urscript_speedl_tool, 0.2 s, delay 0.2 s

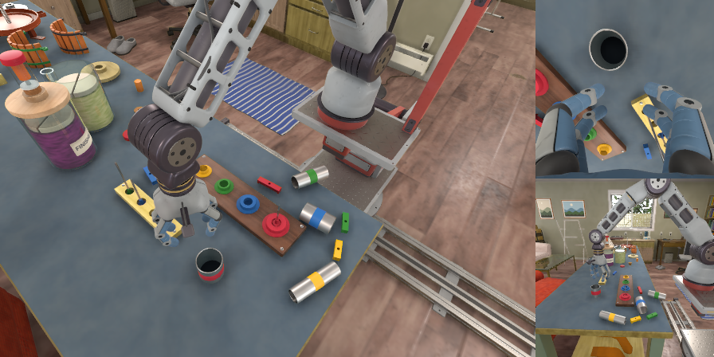R -127 536 304, 0 100 0, -94 0 -35, 55, tips 18 -35 147, 18 35 147, -18 36 147, -18 -36 147. Camera 623, 5 77 64, 100 -6 0

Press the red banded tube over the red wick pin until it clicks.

speedl(in_tool([0.048, -0.012, -0.017, 0.00, 0.00, 0.00]), a=5)
rq_move(144)
set_thumb([0.000, 0.000, 0.000])
set_index([0.000, 0.000, 0.000])
set_middle([0.000, 0.000, 0.000])
set_ring([0.000, 0.000, 0.000])
